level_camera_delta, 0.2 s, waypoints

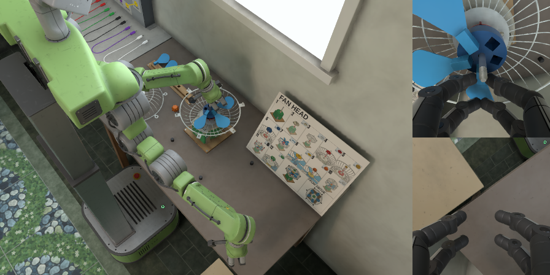R 96 1251 328, 0 100 1, -12 -1 99, 36, tips 19 -26 147, 18 26 146, -18 26 147, -18 -26 147. L 56 1161 904, 36 92 18, -39 -3 92, 7, tips 18 11 147, 18 -12 147, -18 -6 145, -18 6 145. Base. Camera 1350, 0 84 54, 100 0 0

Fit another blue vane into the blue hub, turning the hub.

R500500500500500500501t500500500i500500500m500500500r500501500 L501503500500500500493t500493497i500510496m500507497r500493497 B500500500
